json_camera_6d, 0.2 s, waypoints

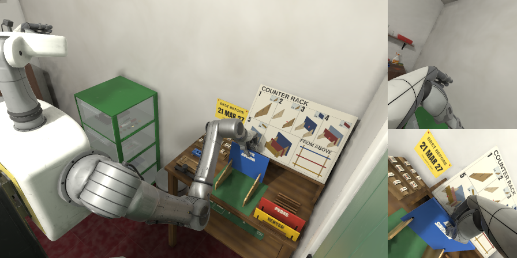R 248 106 1129, 27 83 49, 57 -55 61, 1, tips 17 42 134, 26 59 135, 6 59 135, -11 47 60. L -577 -378 1024, 73 -4 69, 51 70 -50, 104, tips 9 10 133, 25 -112 135, 6 -113 135, -11 -113 131. Base. Camera 947, 5 -79 -61
{"right": {"position": [0.248, 0.106, 1.129], "rotation": [-0.773, -0.112, 0.624, 0.572, -0.549, 0.610], "gripper": 0.001, "thumb": [0.017, 0.042, 0.134], "index": [0.026, 0.059, 0.135], "middle": [0.006, 0.059, 0.135], "ring": [-0.011, 0.047, 0.060]}, "left": {"position": [-0.577, -0.378, 1.024], "rotation": [0.463, -0.710, -0.531, 0.509, 0.703, -0.497], "gripper": 0.104, "thumb": [0.009, 0.010, 0.133], "index": [0.025, -0.112, 0.135], "middle": [0.006, -0.113, 0.135], "ring": [-0.011, -0.113, 0.131]}, "base": [0.000, 0.000, 0.000]}

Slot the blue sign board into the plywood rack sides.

{"right": {"position": [0.248, 0.109, 1.132], "rotation": [-0.773, -0.112, 0.624, 0.572, -0.549, 0.610], "gripper": 0.000, "thumb": [0.015, 0.060, 0.127], "index": [0.024, 0.049, 0.131], "middle": [0.006, 0.051, 0.131], "ring": [-0.011, 0.047, 0.060]}, "left": {"position": [-0.577, -0.378, 1.024], "rotation": [0.463, -0.709, -0.532, 0.508, 0.704, -0.496], "gripper": 0.104, "thumb": [0.009, 0.010, 0.133], "index": [0.025, -0.112, 0.135], "middle": [0.006, -0.113, 0.135], "ring": [-0.011, -0.113, 0.131]}, "base": [0.000, 0.000, 0.000]}
